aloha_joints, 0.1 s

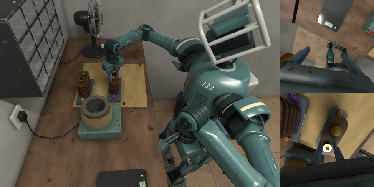R joints 81 66 -74 108 -91 99 108, 430 -325 1043, 0 0 -100, -92 -40 0, 34. L joints 109 63 -76 123 -65 110 -114, 329 248 1179, 0 -1 -100, 0 -100 1, 110. Torso joints 446. Base. Camera 562 462 1747, -25 -64 -72, -95 30 6
[1.902, 1.101, -1.333, 2.151, -1.129, 1.913, -1.993, 1.00, 1.420, 1.152, -1.288, 1.880, -1.590, 1.725, 1.879, 0.31, 0.446, 0.000, 0.000, 0.000]

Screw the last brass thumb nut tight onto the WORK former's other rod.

[1.902, 1.101, -1.334, 2.151, -1.130, 1.912, -1.994, 1.00, 1.413, 1.146, -1.278, 1.878, -1.595, 1.736, 1.410, 0.31, 0.445, 0.000, 0.000, 0.000]
